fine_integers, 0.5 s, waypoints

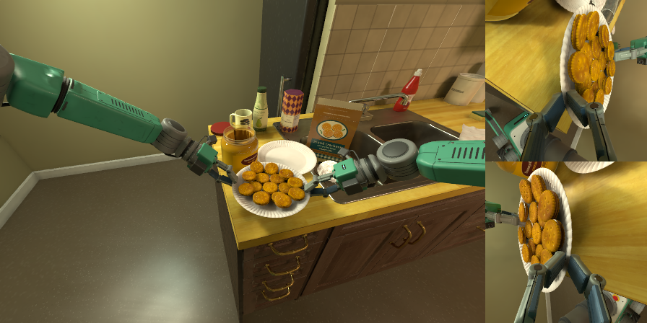R 552 -95 77, 1 79 -62, -1 -62 -79, 4. L 550 128 77, 0 -79 -61, 0 -61 79, 4. Base. Camera 131 17 489, 77 15 -62, 19 -98 0
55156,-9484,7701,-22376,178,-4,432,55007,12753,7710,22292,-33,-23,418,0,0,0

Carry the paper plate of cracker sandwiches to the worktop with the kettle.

49175,-8814,10111,-22119,3141,-1496,0,55530,12584,10247,22057,-3088,-1657,12,-8,-14,-1
